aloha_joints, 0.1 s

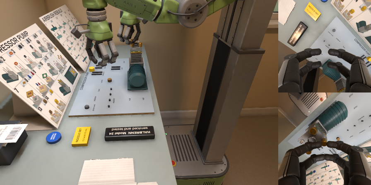R joints -35 -13 41 93 99 164 82, 397 -13 999, 10 -7 -99, 58 81 0, 10, tips 18 -13 131, 18 13 131, -18 6 130, -18 -6 129. L joints 6 -13 63 63 120 147 -115, 490 239 1007, 0 0 -100, 65 -76 0, 15, tips 19 15 131, 18 -16 131, -18 -15 130, -18 15 130. Torso joints 834. Base. Camera 390 846 1278, -4 -83 -55, -100 5 0
[0.098, -0.220, 1.093, 1.091, 2.100, 2.571, -2.005, 0.12, 0.019, 0.015, 0.131, 0.018, -0.016, 0.131, -0.018, -0.015, 0.130, -0.018, 0.015, 0.130, -0.604, -0.228, 0.712, 1.623, 1.720, 2.859, 1.440, 0.08, 0.018, -0.013, 0.131, 0.018, 0.013, 0.131, -0.018, 0.006, 0.130, -0.018, -0.006, 0.129, 0.834, 0.000, 0.000, 0.000]

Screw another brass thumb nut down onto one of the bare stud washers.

[0.098, -0.220, 1.093, 1.090, 2.100, 2.572, -2.005, 0.12, 0.019, 0.015, 0.131, 0.018, -0.016, 0.131, -0.018, -0.015, 0.130, -0.018, 0.015, 0.130, -0.605, -0.298, 0.879, 1.471, 1.678, 2.895, 1.921, 0.00, 0.018, -0.008, 0.128, 0.018, 0.003, 0.126, -0.018, 0.001, 0.127, -0.018, -0.001, 0.127, 0.834, 0.000, 0.000, 0.000]
